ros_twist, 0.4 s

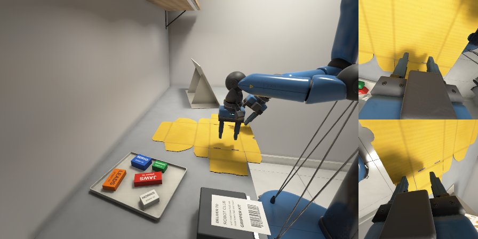R 431 -133 48, 54 -1 -84, 84 0 54, 59. L 507 46 49, 1 0 -100, -100 0 -1, 50. Base. Camera 595 693 423, 16 -89 -44, -98 -18 0

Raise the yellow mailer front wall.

right_twist: {linear: {x: -0.098, y: 0.125, z: -0.086}, angular: {x: -0.01, y: -0.26, z: 0.00}}
right_gripper: {position: 0.063}
left_twist: {linear: {x: -0.007, y: -0.016, z: -0.038}, angular: {x: 0.00, y: 0.02, z: 0.00}}
left_gripper: {position: 0.050}
cmd_vel: {linear: {x: 0.000, y: 0.000}, angular: {z: 0.000}}
